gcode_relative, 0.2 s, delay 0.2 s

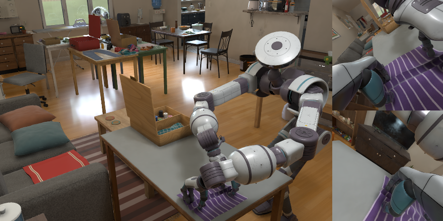R 738 362 20, 0 1 -100, -21 98 1, 38, tips 22 32 152, 30 89 154, 6 92 154. L 921 389 20, 1 0 -100, -20 98 -1, 40, tips 22 -30 152, 30 -90 154, 6 -92 154. Base. Camera 1440 1294 915, -36 -84 -40, -91 41 -3

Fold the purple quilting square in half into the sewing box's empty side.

T1 G91 G1 X0.0 Y0.0 Z0.0 A0.0 B0.0 C0.0 S59.5
T1 M100 (thumb) 0.5 -2.9 0.2
T1 M100 (index) 0.0 1.2 0.1
T2 G91 G1 X0.0 Y0.0 Z0.0 A0.0 B0.0 C0.0 S60.3
T2 M100 (thumb) 0.6 3.0 -0.1
T2 M100 (index) 0.0 -1.7 0.5
T2 M100 (middle) 0.0 -1.1 0.3
